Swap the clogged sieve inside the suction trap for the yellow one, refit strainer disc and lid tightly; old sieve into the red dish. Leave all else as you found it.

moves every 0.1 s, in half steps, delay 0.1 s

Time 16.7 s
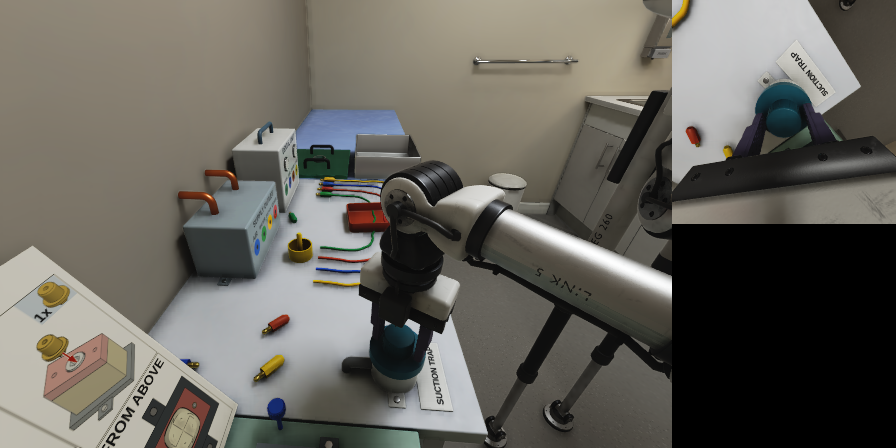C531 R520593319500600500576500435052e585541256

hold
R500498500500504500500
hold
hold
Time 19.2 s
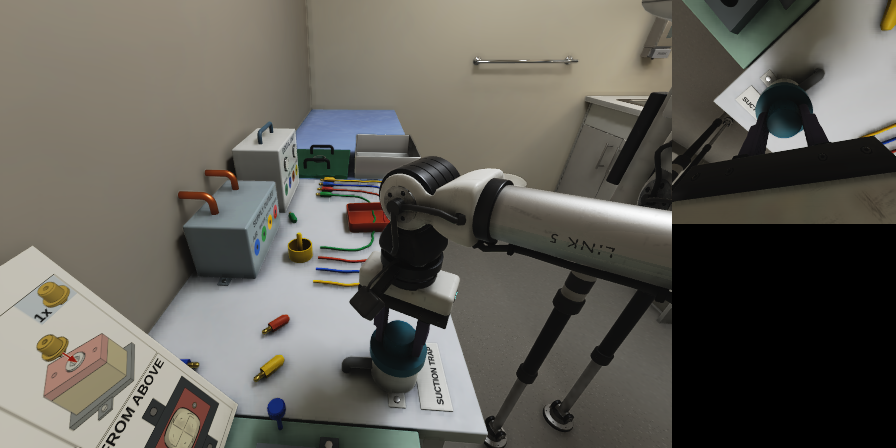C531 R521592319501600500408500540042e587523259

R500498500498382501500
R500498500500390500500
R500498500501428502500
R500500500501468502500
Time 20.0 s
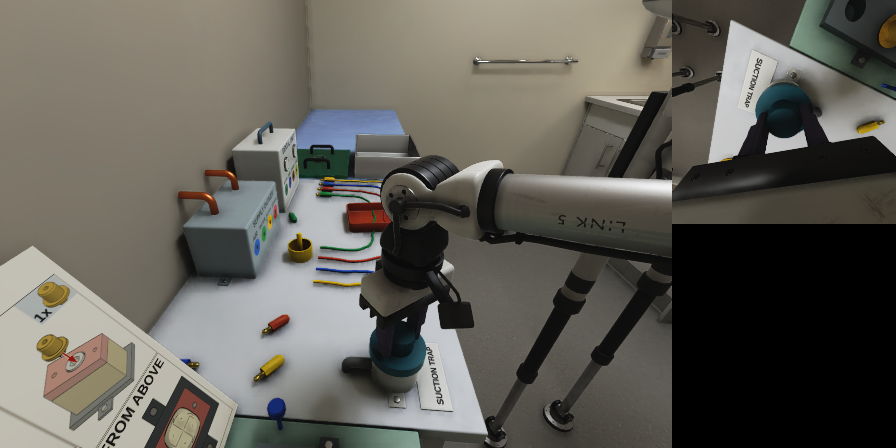C531 R520592319500600500414500448042e588515262

R500470500e506494501
R500458500
R497456502500502500500
R477460509500512500500
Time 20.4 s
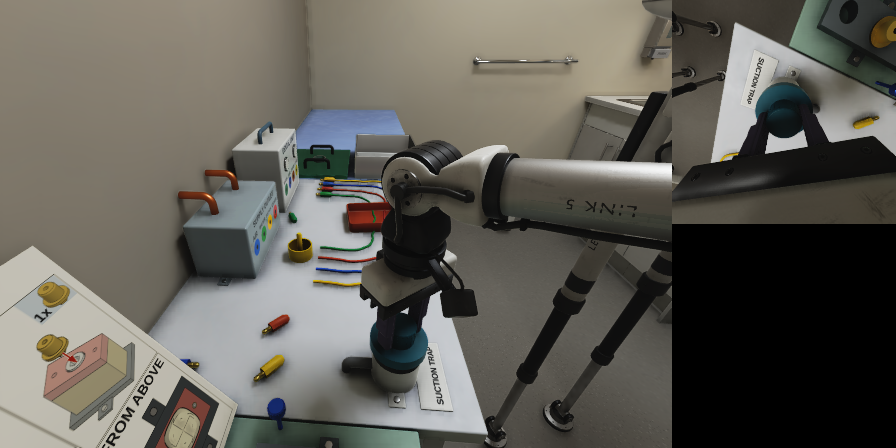C531 R520587319500600500414500448042e589514262

R452468520500526500500
R428482527500538500500
R415496532500546500500
R413512533498548501500
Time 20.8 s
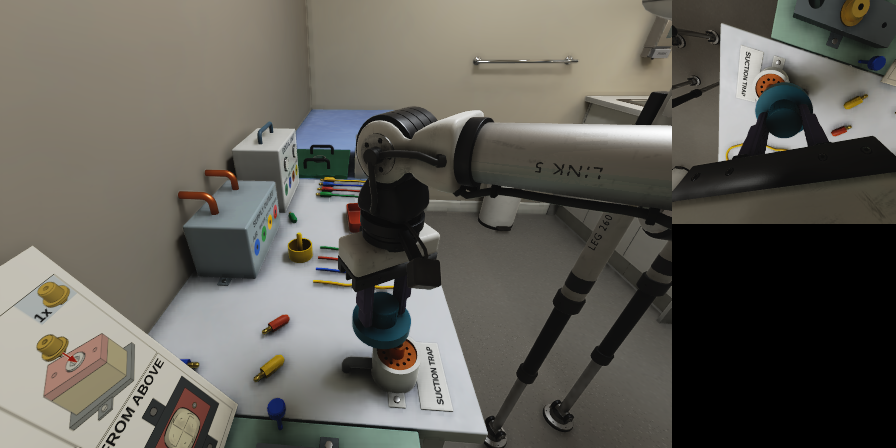C531 R512580322500600500407500463042e582513266

R417528533498546501500
R428548527498538501500
R439560522500532500500
R455556516501524502500
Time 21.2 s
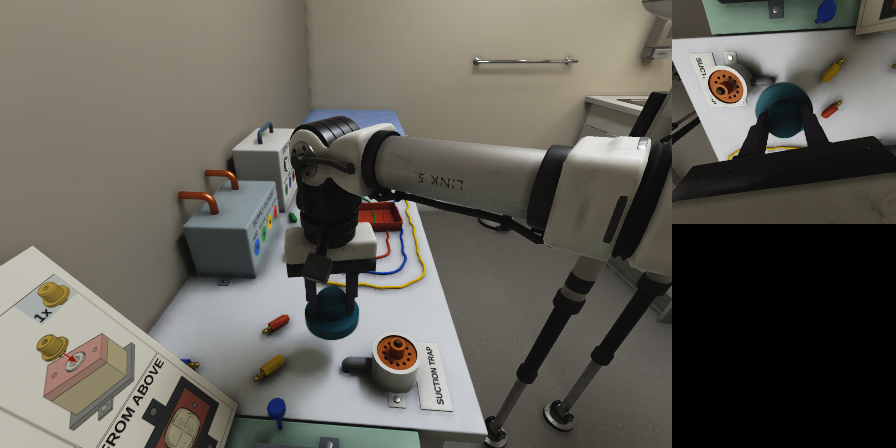C531 R495585329501600500400501493042e566520273

R471542511501516502500
R486522505
hold
hold
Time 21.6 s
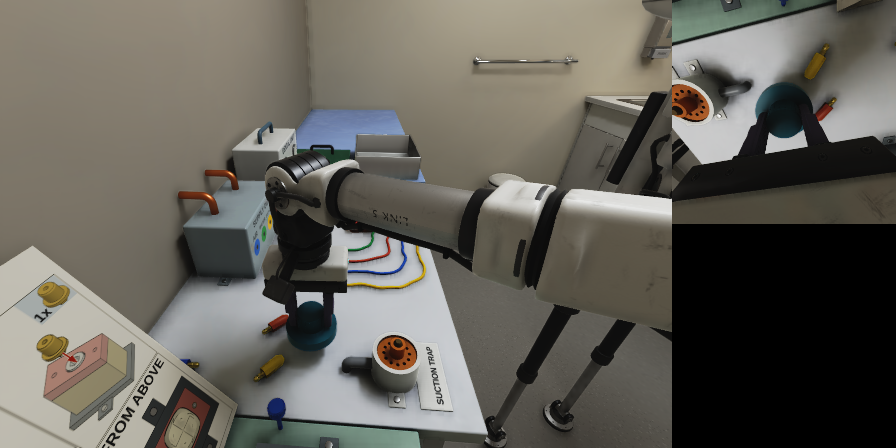C531 R489594331500600500400500506042e560526276

hold
R500516500
R500532500
R500542500
R500538500
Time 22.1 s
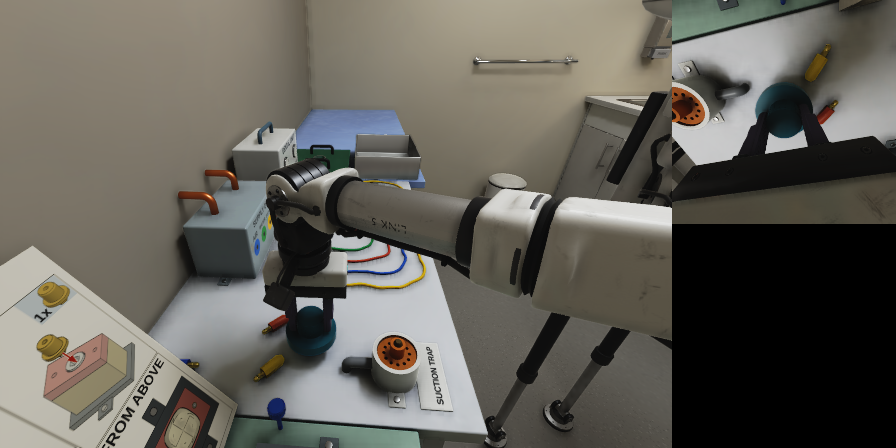C531 R489598331500600500400500505042e560528276

R500532500
R501522502
R501512502
hold
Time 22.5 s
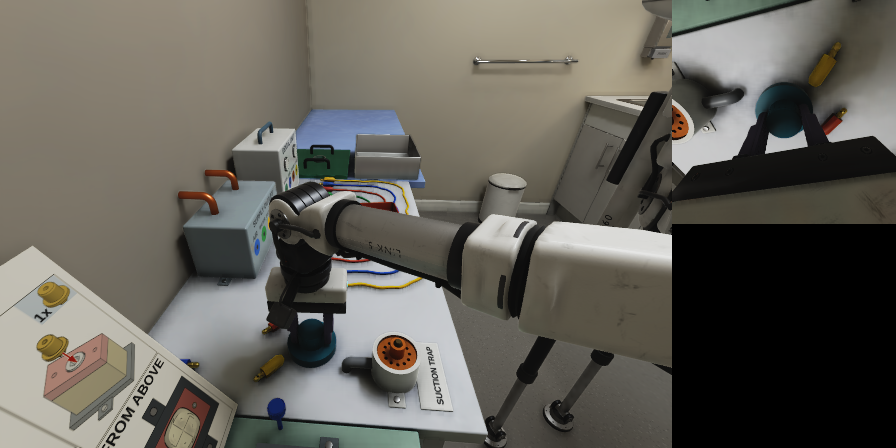C531 R488604331500600500400500505042e559531276

R500504500
hold
R500504500498502501520
hold
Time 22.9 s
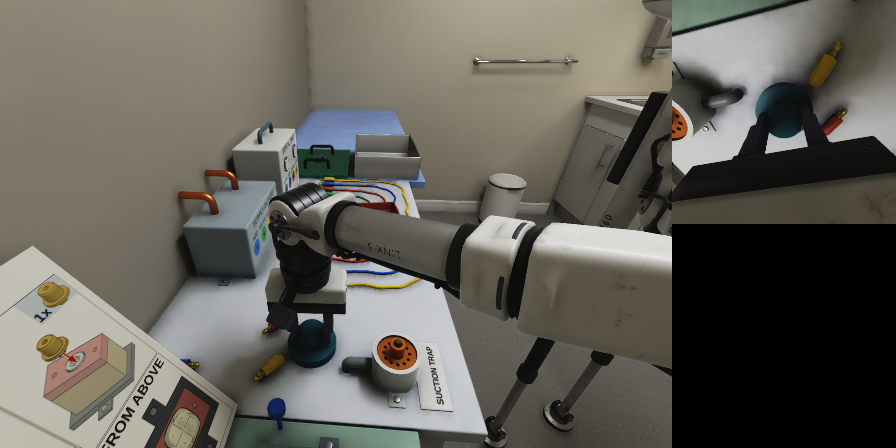C531 R488604331501600500400501505042e559531276

hold
hold
hold
hold
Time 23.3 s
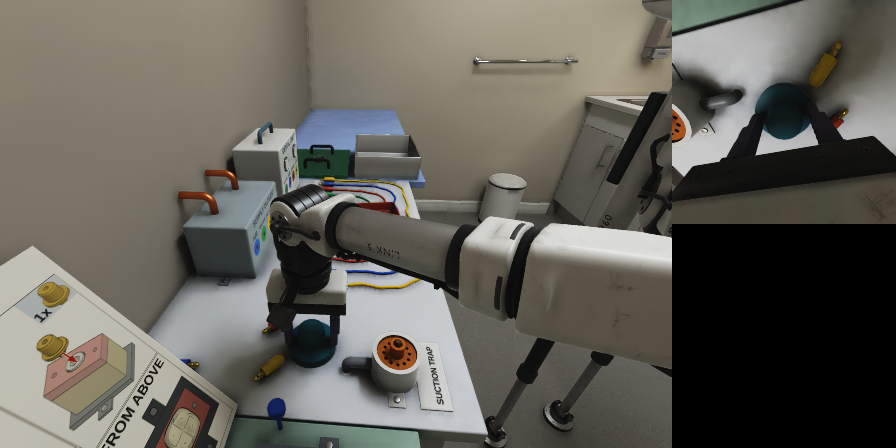C531 R488605331500600500400500506062e559531276

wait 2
R500466500e503488500
R504430499498502501471e512472496
R527412493485516511500
R555418484471530521500
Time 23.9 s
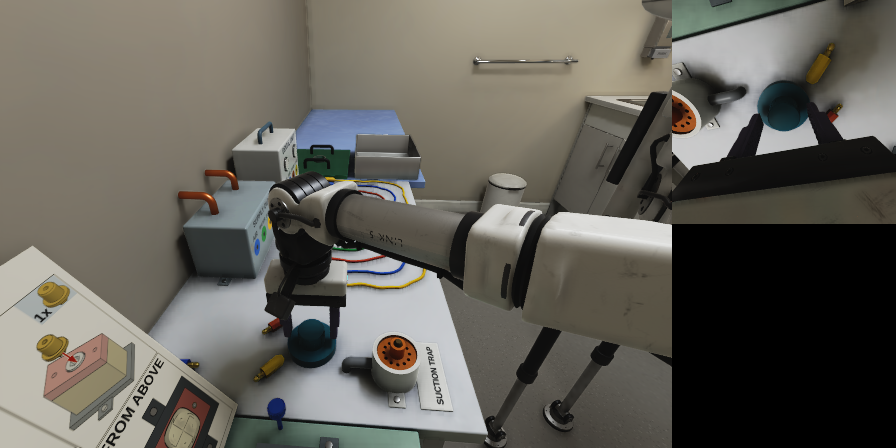C531 R489598331500600499400500507062e560528276

R575434478457540526500e556444472
R584452476451544528500e550480466
R584476476447546526500e536504471
R582492477445544523500e527494483
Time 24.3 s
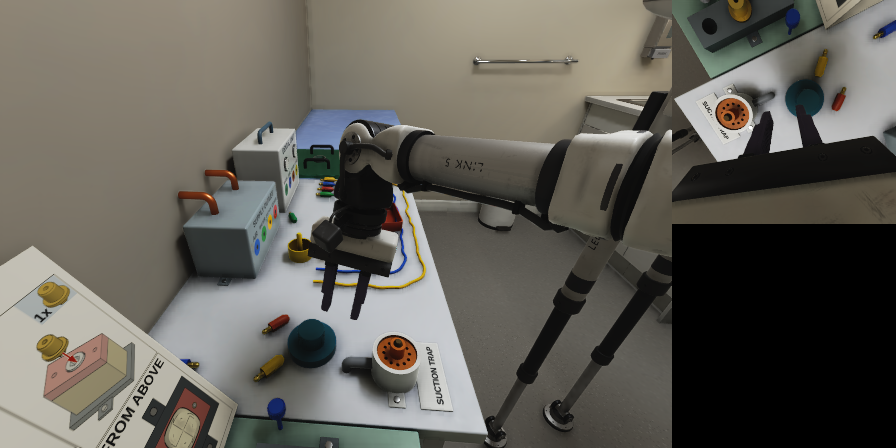C531 R502584327480595476406489533033e570518271

R579502480444540518500e514478499
R570508481449534515500
R551508485463522510500
R531506492477512506500
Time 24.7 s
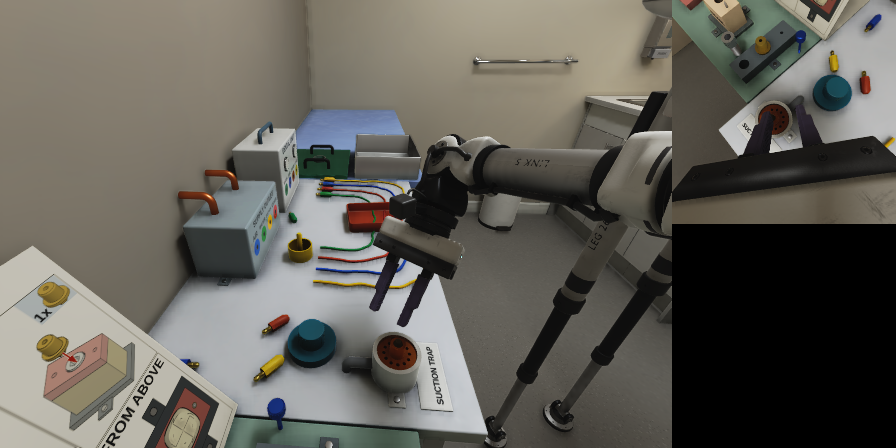C531 R518584323457576452422495562033e574514270

R515504497488506501500
R507502500494504499500
hold
R500500500
